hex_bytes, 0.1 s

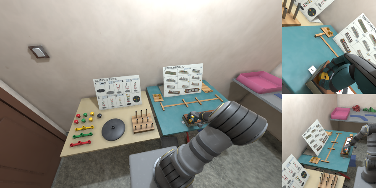R 372 626 370, 0 100 -1, -25 1 97, 17, tips 14 24 105, 21 53 105, 5 54 106. Base. Head -10 44. Camera 695, 0 69 72, 100 0 0

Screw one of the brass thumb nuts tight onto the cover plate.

7FF8048007FA803575C287FD7F4801800800800800800800800800800800800
